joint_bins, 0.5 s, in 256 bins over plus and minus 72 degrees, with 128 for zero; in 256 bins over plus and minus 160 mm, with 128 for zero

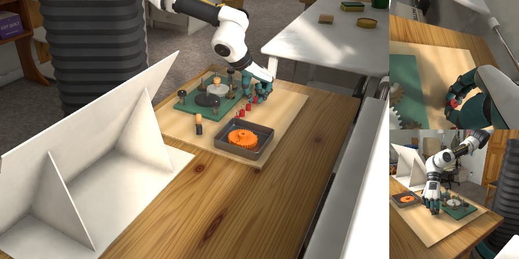R joints 31 30 40 55 -50 -53, 516 -477 27, 0 0 -100, 96 28 0, 7, tips 16 38 123, 24 59 124, 6 60 125, -10 41 61, -21 40 55. Torso joints 427. Base. Camera 305 -1421 550, 3 83 -56, 100 -3 1

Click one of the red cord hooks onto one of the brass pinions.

100 140 183 126 115 163 0 128 129 128 128 128 128 128 128 128 128 129 126 127 129 125 128 128 128 128
